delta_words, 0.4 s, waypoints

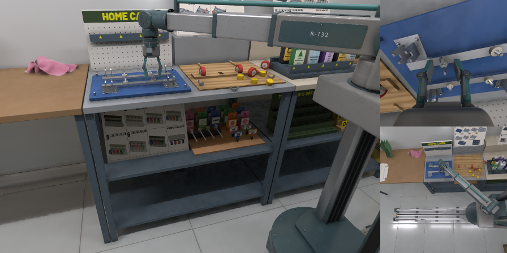R -161 341 1082, 0 100 0, -99 0 -10, 46. Base. Camera 1202, 1 49 87, 100 -1 0

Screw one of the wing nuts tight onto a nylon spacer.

R down 6 close 40 B500500500
